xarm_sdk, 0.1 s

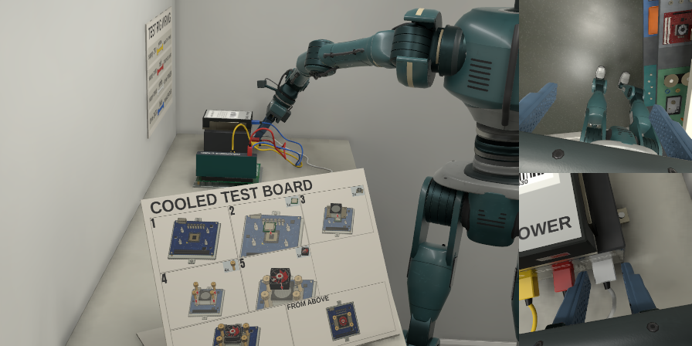R -301 -742 52, 18 -51 -84, -94 -33 0, 38. L 350 155 353, 0 0 -100, 0 -100 0, 110. Base. Camera 1744 65 678, -88 -34 -33, -37 93 3
right.set_servo_cartesian([-300.8, -742.0, 52.2, 179.8, -32.6, -70.6])
right.set_gripper_position(292)
left.set_servo_cartesian([349.7, 154.7, 352.6, 179.9, -0.1, 0.1])
left.set_gripper_position(850)
base.move(0.0, 0.0, 0.0)

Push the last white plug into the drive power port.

right.set_servo_cartesian([-303.0, -737.4, 62.2, 179.9, -32.6, -70.6])
